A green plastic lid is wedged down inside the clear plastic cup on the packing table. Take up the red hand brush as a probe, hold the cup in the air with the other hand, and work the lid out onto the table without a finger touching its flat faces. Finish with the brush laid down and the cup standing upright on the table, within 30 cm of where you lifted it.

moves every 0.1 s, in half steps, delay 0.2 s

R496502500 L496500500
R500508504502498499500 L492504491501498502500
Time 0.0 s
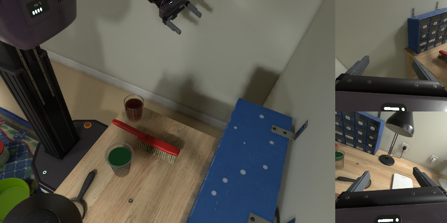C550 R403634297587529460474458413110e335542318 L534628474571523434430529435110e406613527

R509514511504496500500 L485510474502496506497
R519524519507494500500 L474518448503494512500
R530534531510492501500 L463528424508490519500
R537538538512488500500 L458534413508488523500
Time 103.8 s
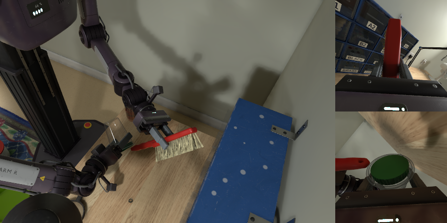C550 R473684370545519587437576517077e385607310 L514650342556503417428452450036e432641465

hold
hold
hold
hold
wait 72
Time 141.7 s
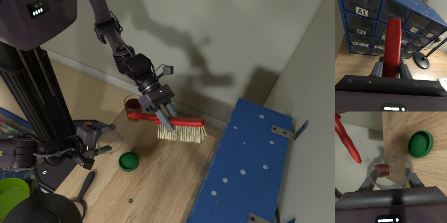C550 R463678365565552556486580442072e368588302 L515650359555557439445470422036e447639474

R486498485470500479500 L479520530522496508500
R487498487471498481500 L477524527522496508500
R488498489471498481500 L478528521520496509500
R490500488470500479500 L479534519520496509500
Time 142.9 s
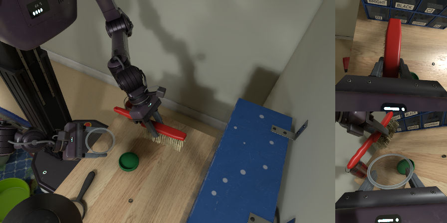C550 R460678359586545524512527405072e363593304 L505676369545585472455495411036e457636473

R500516500475500483500 L487560499509498503500e477506460
R498522501481500486500 L493560500
R497520499490500492500 L494550502503500501500
R497518499 L497532502
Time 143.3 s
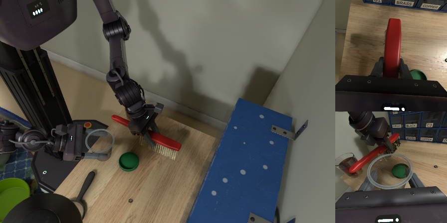C550 R461681359591537516515507401072e366600307 L502689369542588479456499410036e454637468

R498510501 L498514501
hold
hold
hold
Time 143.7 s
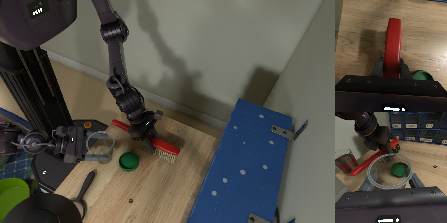C550 R461683359592537516515505401072e367602308 L502694369542588479456500410036e453637468

hold
hold
L500498500
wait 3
R497502499499498498538 L497500499500500500534
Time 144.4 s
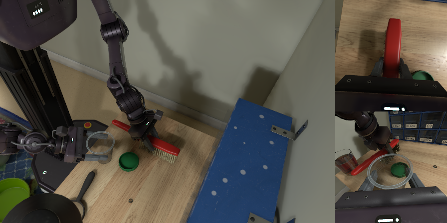C550 R461683359592537516515505401072e367602308 L502694369542588479456500410036e453637468

hold
R496502500500500500500
hold
hold
hold
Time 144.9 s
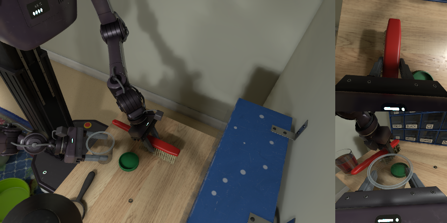C550 R461683359592536516515505401079e367602308 L502694369542589479456500410054e453637468

hold
hold
R488502500 L495492503
R473502496 L487476506
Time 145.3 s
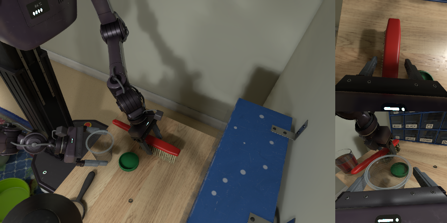C550 R461683359592537516515505401110e366602308 L502694369542589479456500410070e453637468

R447500491 L476454511
R420498487e481476493 L466430517
R408486486 L460414519
R410468486 L458410520
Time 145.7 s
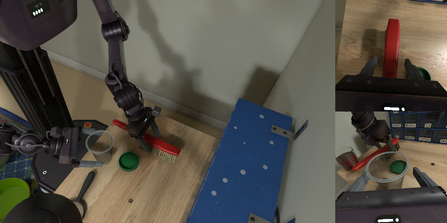C550 R453683357592537516515505401110e362598307 L499687371542589479456500410070e456637472

R426462488 L463422517
R450470492 L472446511
R472484497 L483468506
R488496500
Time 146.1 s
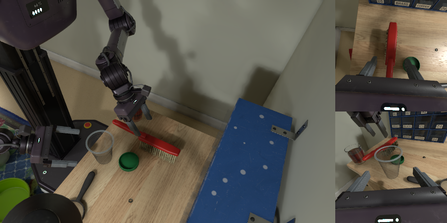C550 R435676354592537516515505401110e354588306 L490669375542588479456500410070e463633476

hold
R497502499
hold
hold
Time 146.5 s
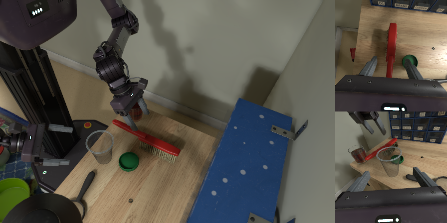C550 R433674354592537516515505401110e353587306 L490667376542589480456500410070e464633476

hold
L493500497
hold
hold
hold
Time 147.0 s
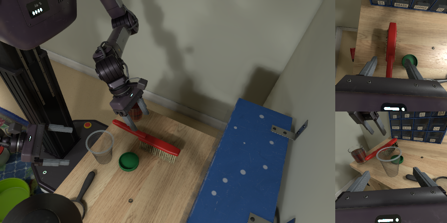C550 R433674354592537516515505401110e353587306 L489667375542589480456500410070e464633476

hold
hold
hold
hold
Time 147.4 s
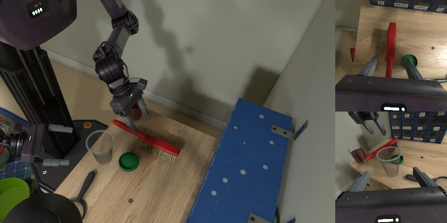C550 R433674354592537516515505401110e353587306 L489667375542589480456500410070e464633476

hold
hold
hold
hold
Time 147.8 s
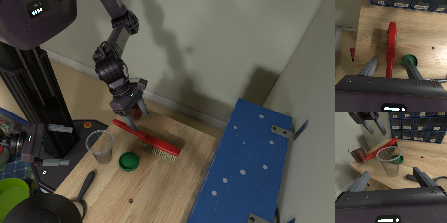C550 R433674354592537516515505401110e353587306 L489667375542589480456500410070e464633476

done
